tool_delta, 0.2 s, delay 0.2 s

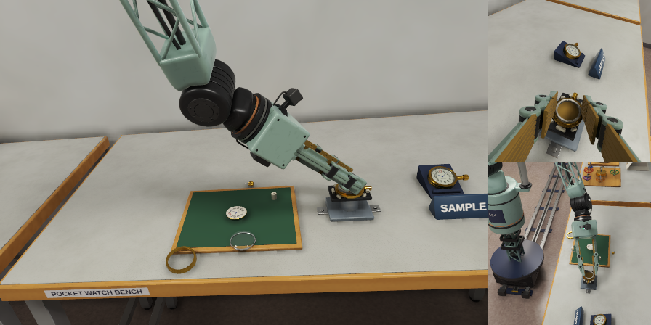R 174 400 637, 74 65 16, 22 -1 -98, 45. Camera 489, -5 48 88, 100 9 0

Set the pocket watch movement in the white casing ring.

R501501496499500501510
